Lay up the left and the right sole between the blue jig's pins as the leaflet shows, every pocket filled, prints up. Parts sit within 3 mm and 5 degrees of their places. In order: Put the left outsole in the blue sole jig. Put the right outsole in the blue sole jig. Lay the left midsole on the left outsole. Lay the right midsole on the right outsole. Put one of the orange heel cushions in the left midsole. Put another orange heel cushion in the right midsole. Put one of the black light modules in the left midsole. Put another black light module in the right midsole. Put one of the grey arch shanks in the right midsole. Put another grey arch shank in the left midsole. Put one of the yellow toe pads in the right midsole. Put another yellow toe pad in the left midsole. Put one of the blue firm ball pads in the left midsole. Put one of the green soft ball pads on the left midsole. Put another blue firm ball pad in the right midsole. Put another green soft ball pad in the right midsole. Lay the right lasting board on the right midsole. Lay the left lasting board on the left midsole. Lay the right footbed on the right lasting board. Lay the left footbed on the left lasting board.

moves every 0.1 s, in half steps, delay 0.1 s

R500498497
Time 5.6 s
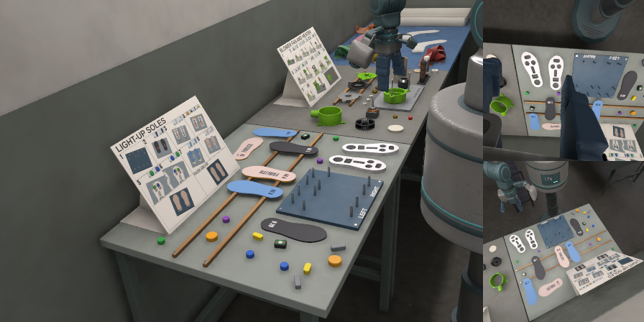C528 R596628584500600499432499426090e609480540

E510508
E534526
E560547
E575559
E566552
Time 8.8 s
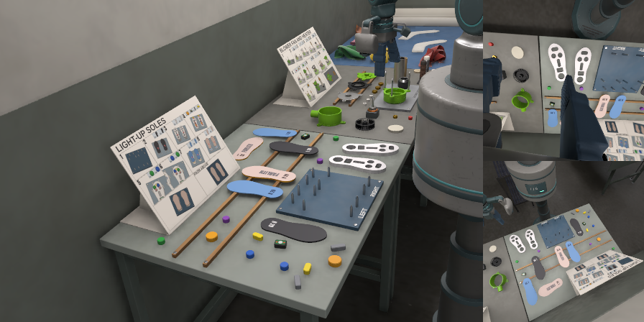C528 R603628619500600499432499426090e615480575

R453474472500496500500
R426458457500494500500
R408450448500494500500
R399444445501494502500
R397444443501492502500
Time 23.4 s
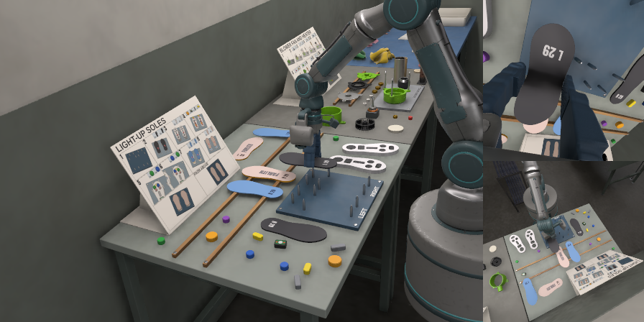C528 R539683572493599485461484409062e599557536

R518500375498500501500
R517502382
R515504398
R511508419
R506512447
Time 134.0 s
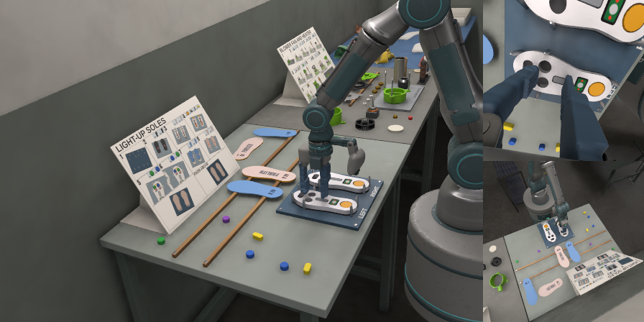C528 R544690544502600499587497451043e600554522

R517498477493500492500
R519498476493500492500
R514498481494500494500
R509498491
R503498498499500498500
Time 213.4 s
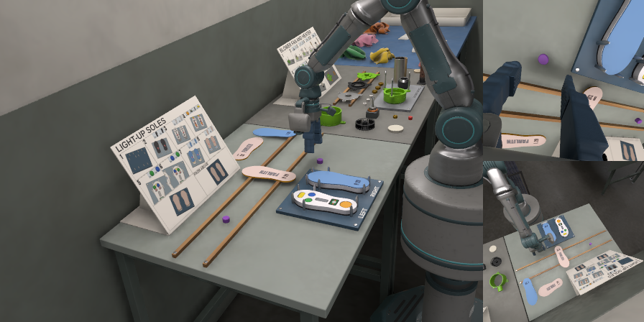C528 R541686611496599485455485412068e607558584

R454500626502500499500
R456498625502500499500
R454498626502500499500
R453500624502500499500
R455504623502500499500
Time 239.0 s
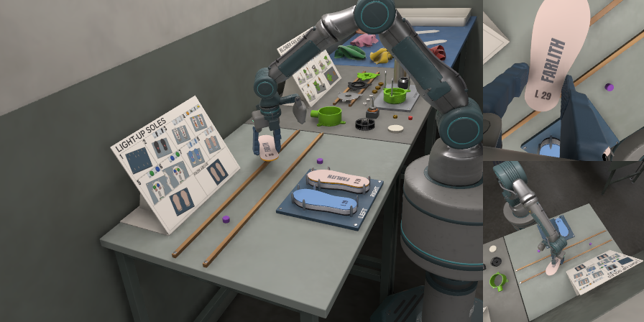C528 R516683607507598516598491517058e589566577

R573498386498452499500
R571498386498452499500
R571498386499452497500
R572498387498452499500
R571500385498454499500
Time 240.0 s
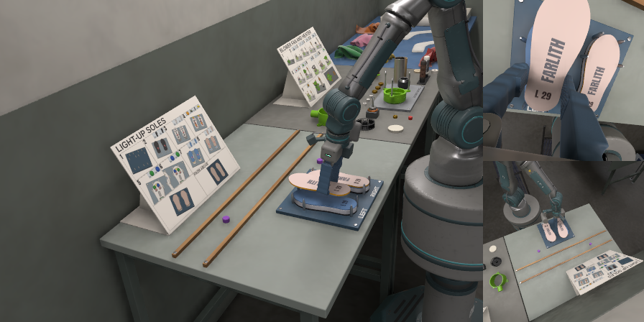C528 R552684549492598516551490585058e621551555

R507508487
hold
R502498499500500500500
hold
hold
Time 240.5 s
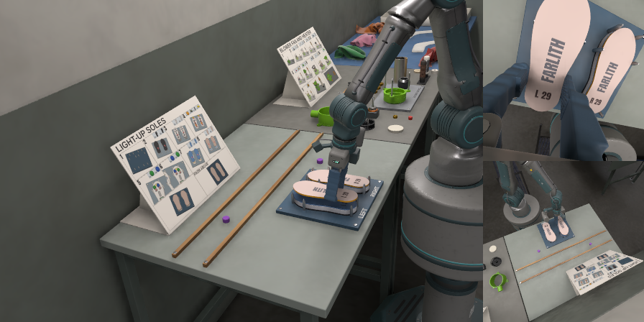C528 R554686545492599515546491588058e620551554

hold
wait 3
R501504502
R502512504498502501500
R504518503
R503518501
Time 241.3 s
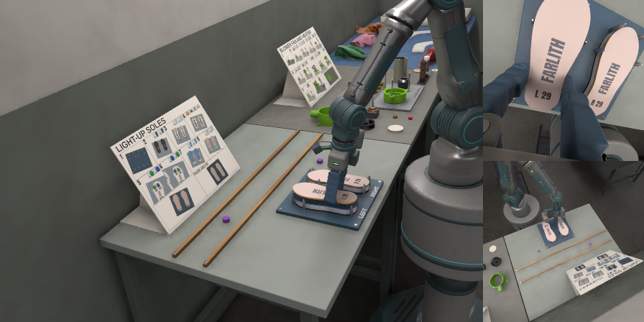C528 R554688546492599514547491588058e619551554

R502516499
R503512501500500500510
R504504503
R505498504
hold
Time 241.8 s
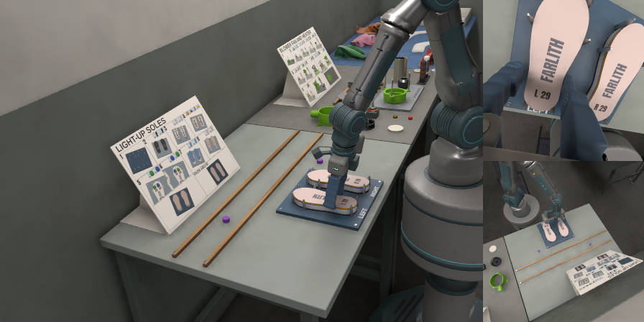C528 R554692546492599514547491588068e615553553

hold
R503498501
hold
hold
R504498500
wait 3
R503470501
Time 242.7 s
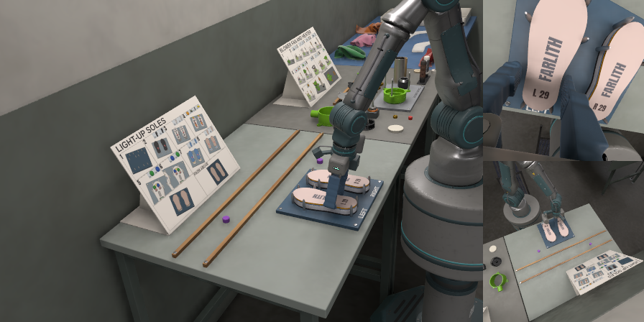C528 R555692546492599514547491588068e616552553

R503438501
R503402501
R503382501500500500522
R503382501
R502398499
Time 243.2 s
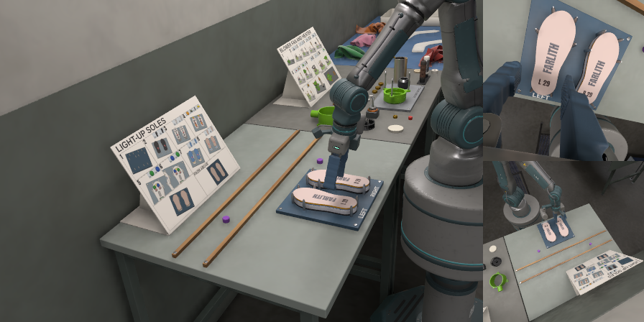C528 R555670546491599514547492588068e635548559

R500420500
R503444501
R503470501
hold
hold
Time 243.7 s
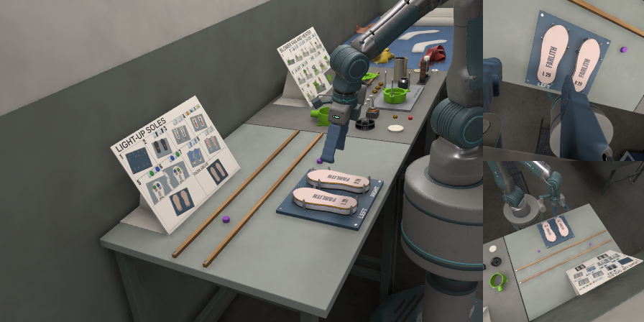C528 R555654547492599514547492588090e642547561

hold
hold
hold
hold
hold
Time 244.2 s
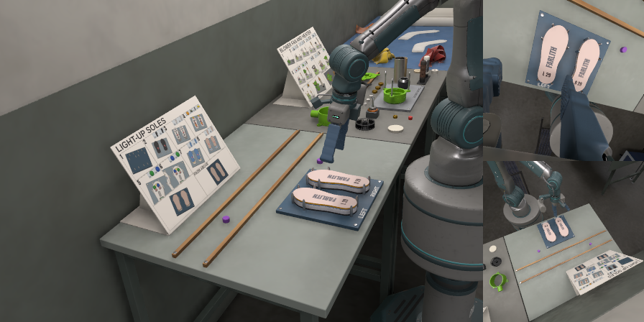C528 R555654546492599514547491588090e641547561

hold
hold
hold
hold
hold
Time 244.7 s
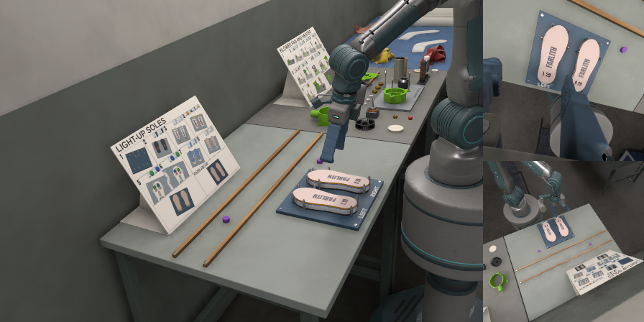C528 R555654546492599514547491588090e641547561

done
